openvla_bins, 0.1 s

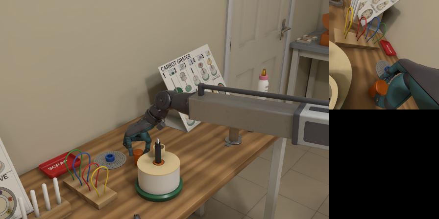R -101 152 1290, 1 90 44, -100 -2 7, 34, tips 15 18 122, 24 67 124, 7 67 123, -9 32 78, -18 32 70. Base. Camera 1635, -2 -90 -44

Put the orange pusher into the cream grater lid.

128 126 127 128 128 128 49 128 132 127 128 125 128 128 129 127 128 128 127 129 128 127 128 128 128
